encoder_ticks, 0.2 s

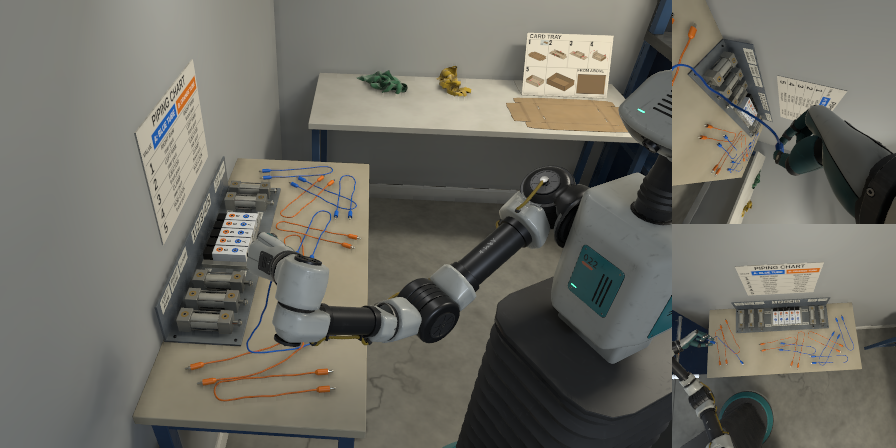R joints 57 -6 63 -74 -106 -5, 525 -344 1191, -58 -62 -53, 73 -69 0, 3, tips 15 35 124, 16 59 125, 7 46 62, -10 43 56, -22 42 51. Torso joints 399. Base. Camera 770 372 1864, -36 -70 -61, -90 44 2
2698,1985,2766,1211,844,1991,3,15,35,124,16,59,125,7,46,62,-10,43,56,-22,42,51,399,0,0,2048

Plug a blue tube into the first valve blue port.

2740,1971,2835,1200,881,1841,0,16,43,122,17,51,123,7,46,62,-10,43,56,-21,41,52,399,0,0,2048
